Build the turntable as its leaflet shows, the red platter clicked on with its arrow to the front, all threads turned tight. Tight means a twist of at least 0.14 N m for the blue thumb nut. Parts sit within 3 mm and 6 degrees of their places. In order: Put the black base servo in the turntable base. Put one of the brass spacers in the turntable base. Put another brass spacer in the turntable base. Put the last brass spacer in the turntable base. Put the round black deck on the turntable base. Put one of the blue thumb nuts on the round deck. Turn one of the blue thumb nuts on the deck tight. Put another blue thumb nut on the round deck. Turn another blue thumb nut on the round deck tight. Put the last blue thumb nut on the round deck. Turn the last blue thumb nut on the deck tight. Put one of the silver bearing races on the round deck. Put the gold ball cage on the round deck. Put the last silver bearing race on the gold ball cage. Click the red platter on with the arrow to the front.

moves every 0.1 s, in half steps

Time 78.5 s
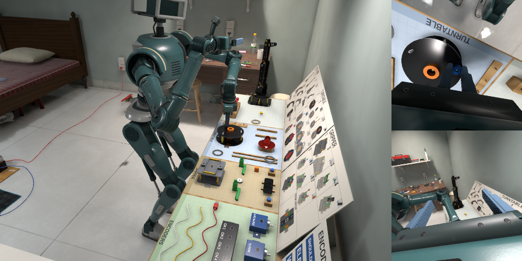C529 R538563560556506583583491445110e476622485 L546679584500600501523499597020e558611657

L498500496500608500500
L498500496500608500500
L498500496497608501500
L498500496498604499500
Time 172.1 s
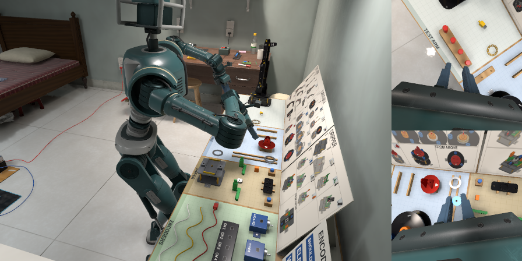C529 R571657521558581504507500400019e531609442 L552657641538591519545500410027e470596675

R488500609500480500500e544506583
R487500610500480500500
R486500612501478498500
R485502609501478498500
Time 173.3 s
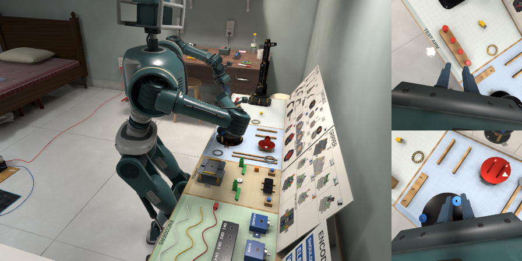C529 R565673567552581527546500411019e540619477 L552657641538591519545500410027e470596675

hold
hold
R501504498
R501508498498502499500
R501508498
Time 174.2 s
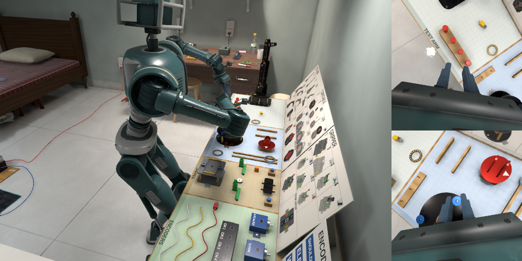C529 R565675567552581526546499411019e540620478 L552657641538591519545500410027e470596675

hold
R500504500
R500506500
R500506500
hold
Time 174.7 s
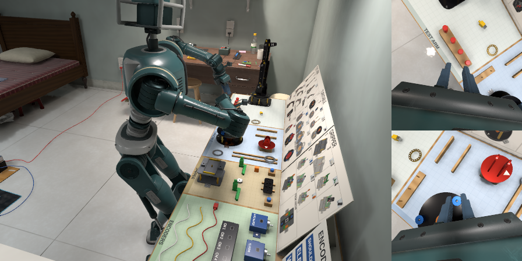C529 R565676567552581526546499411019e540620478 L552657641538591519545500410027e470596675

hold
hold
R500500500500500500514
hold
hold
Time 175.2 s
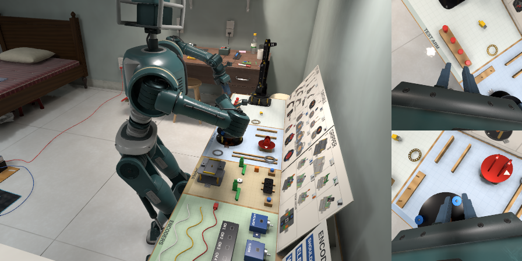C529 R565676567552581526546499411029e540620478 L552657641538591519545500410027e470596675

hold
R500500500498500503500
R500502500496500511500
R498502499492500518500
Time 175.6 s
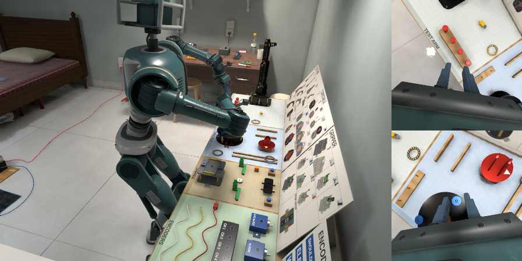C529 R565676567549584525546499411033e540620479 L552657641538591519545500410027e470596675

R498504499488500525500
R498504499485500530500
R498502499485500530500
R498502499485500530500
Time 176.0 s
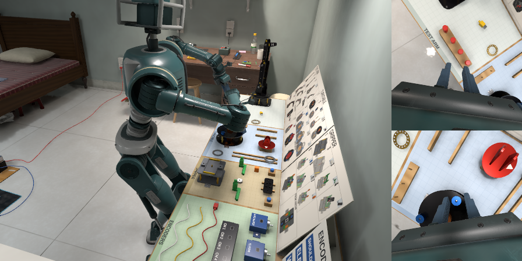C529 R565677566530594516546500411033e541617483 L552657641538591519545500410027e470596675

R498502499484500532500
R497502498485500530500
R497502498486500529500
R498500499489500524500
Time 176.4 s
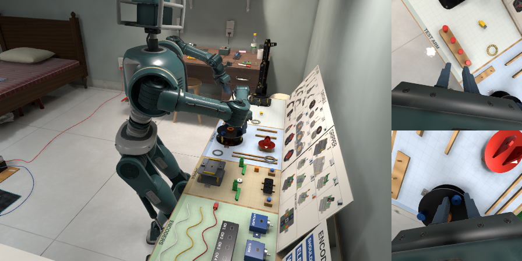C529 R564677566507600504546500411033e541616491 L552657641538591519545500410027e470596675

R499498502491500516500
R500500500495476509500
R500502500498434503500
R500500500500404500500
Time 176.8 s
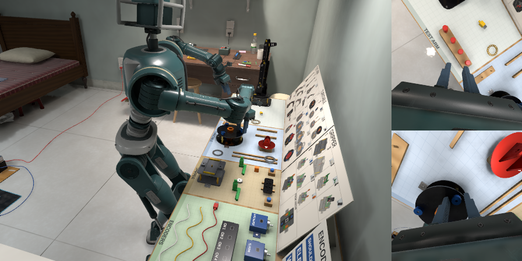C529 R564677566499600500565501424033e540615495 L552657641538591519545500410027e470596675

R500500500503396499500
R498500499503394499500
R501500498502396501500
R500500500502394501500
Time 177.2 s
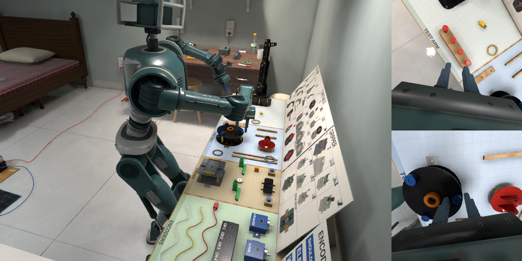C529 R564677566499600500600501493033e541613495 L552657641538591519545500410027e470596675

R500500500502394501500
R500500500501394498500
R500500500503394499500
R500500500502394501500
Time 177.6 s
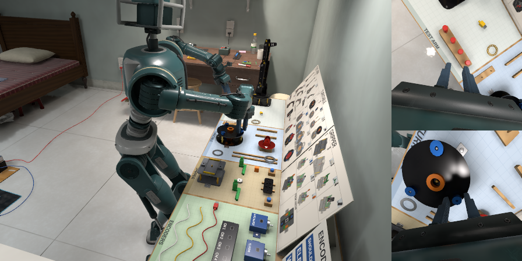C529 R564677566499600500574500567033e541611495 L552657641538591519545500410027e470596675

R500500500500394500500
R500500500500396500500
R500500500502394501500
R500500500502396501500
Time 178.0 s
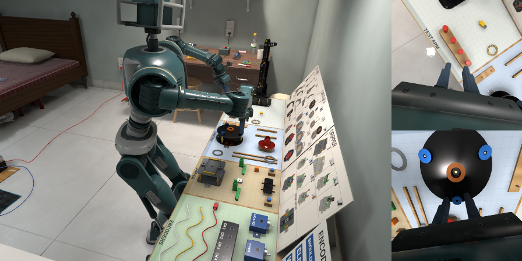C529 R564677566499600500503500600033e542610496 L552657641538591519545500410027e470596675

R500500500502394501500
R500500500502412501500
R500500500500446500500
R500500500500476500500
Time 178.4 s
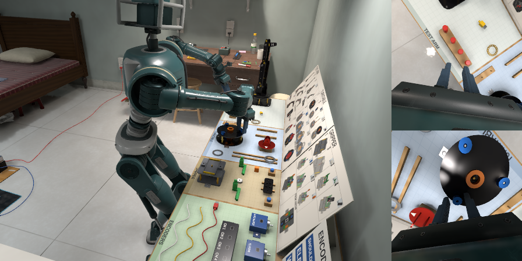C529 R564677566499600500444500583033e542609496 L552657641538591519545500410027e470596675

hold
hold
hold
R500500500500500500477
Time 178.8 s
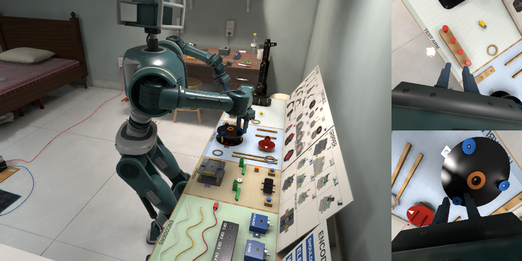C529 R564677566499600500441499581033e542609496 L552657641538591519545500410027e470596675

hold
hold
hold
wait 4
R503502499499500497500
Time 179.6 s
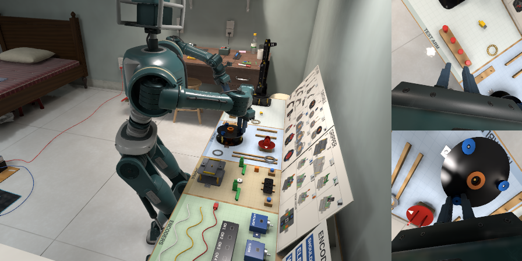C529 R564677566499600500441499581020e542609496 L552657641538591519545500410027e470596675

R503504499499508495500
R503504499499544495500
R503504499499582497500
R503504499501600498500
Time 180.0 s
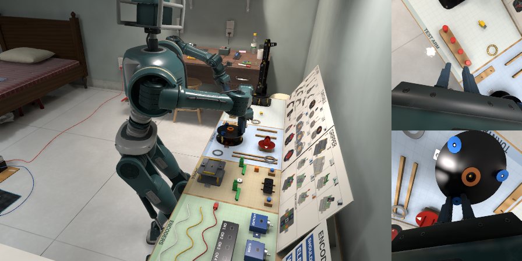C529 R564677566501600500469500595020e542609496 L552657641538591519545500410027e470596675

R503504499501606498500
R503504499501606498500
R503504499500604500500
R503504499501604498500
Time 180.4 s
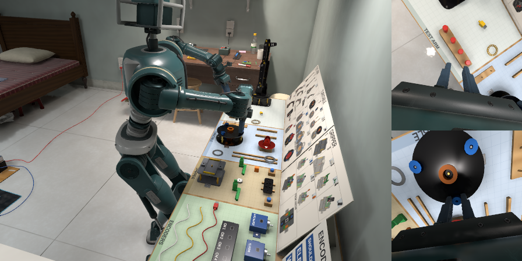C529 R564677566501600500546500589020e542610496 L551657641538591519545500410027e470596675

R504504498501606498500e498514496
R504504498501606498500
R504504498501606498500
R502502497501606498500
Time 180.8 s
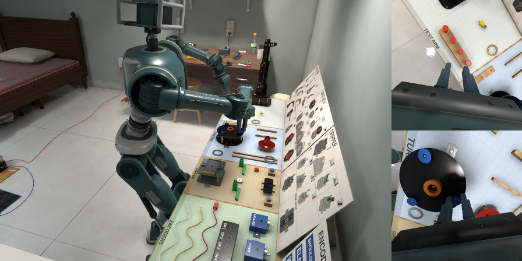C529 R564677566501600500595499531020e541612495 L551657641538591518545500410027e470596675

R501502498501606498500
R501502498500606500500
R501502498500606500500
R501502498498604499500
